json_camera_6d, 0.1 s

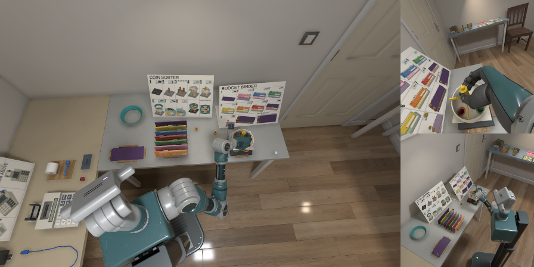R 248 6 1080, 21 -36 91, 96 27 -12, 15, tips 15 32 124, 24 63 125, 7 61 125, -10 42 56, -22 42 51. Base. Camera 1151, 1 -45 -89
{"arm": {"position": [0.248, 0.006, 1.080], "rotation": [0.203, -0.895, -0.398, 0.957, 0.268, -0.115], "gripper": 0.015, "thumb": [0.015, 0.032, 0.124], "index": [0.024, 0.063, 0.125], "middle": [0.007, 0.061, 0.125], "ring": [-0.010, 0.042, 0.056], "little": [-0.022, 0.042, 0.051]}, "base": [0.000, 0.000, 0.000]}

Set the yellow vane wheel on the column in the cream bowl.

{"arm": {"position": [0.262, 0.011, 1.097], "rotation": [0.202, -0.894, -0.400, 0.956, 0.269, -0.118], "gripper": 0.000, "thumb": [0.017, 0.048, 0.119], "index": [0.022, 0.055, 0.123], "middle": [0.006, 0.055, 0.122], "ring": [-0.010, 0.042, 0.056], "little": [-0.021, 0.041, 0.051]}, "base": [0.000, 0.000, 0.000]}
